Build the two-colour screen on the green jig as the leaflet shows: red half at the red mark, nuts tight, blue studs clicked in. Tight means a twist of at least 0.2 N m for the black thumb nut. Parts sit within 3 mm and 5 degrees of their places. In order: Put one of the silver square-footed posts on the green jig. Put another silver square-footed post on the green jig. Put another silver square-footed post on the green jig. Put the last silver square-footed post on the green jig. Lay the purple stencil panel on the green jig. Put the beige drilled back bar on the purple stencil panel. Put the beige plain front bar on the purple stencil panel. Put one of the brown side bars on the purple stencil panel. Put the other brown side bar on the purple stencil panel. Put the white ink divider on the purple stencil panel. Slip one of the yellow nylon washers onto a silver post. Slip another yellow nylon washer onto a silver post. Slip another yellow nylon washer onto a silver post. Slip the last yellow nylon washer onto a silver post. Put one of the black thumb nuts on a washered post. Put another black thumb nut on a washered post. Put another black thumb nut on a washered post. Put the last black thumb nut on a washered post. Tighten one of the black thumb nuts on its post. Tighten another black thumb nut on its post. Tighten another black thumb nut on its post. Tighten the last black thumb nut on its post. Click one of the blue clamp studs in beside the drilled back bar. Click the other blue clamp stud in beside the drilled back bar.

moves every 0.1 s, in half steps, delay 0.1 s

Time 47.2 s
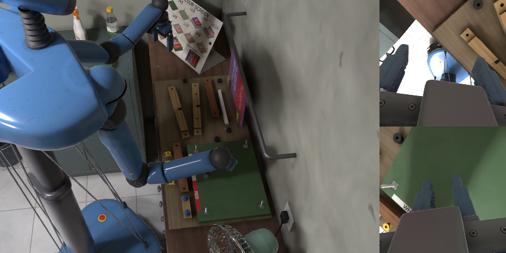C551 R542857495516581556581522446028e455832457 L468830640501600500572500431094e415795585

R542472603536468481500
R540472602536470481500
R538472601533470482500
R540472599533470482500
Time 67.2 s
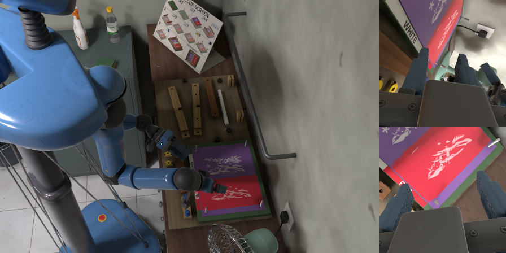C551 R526846455543582538586476455094e434833460 L499864501579539453534408481040e374833531

R519522597497488510500 L453504545553522506500
R520522603499488512500 L451504548557524506500
R517520603499488509500 L450504550558524505500
R513520605499488509500 L450502550558526505500
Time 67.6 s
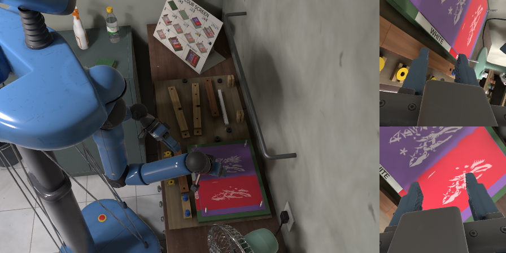C551 R530851476533586539591482463056e437833457 L489865511570559460531425442040e368833532

R509520605497488510500 L450502550558526505500
R506518605496488509500 L450502553560524506500
R503518606495488507500 L450500553560524506500
R498518606497490508500 L451500551557524506500
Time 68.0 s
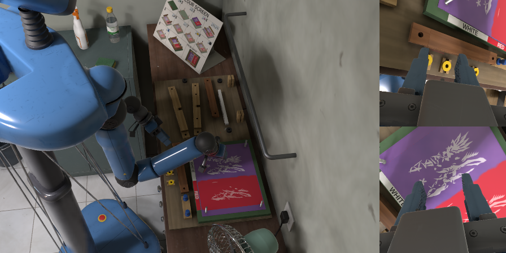C551 R532856499524589539595487471054e445833458 L478865523562575478518459411040e363833531

R495518607497490508500 L452500550555524505500
R492518605495488507500 L462498539547520504500
R487516604495488507500 L473498527532514503500
R485516604495490507500 L487498515516506502500
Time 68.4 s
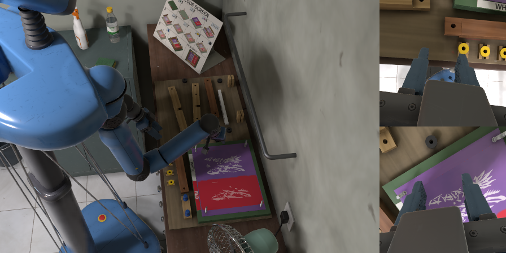C551 R531860522516592537598491480054e454832463 L469865532558582498504495400040e357833531

R483516603495490507500
R478518603495490507500
R474516602494488505500
R470516601495488504500
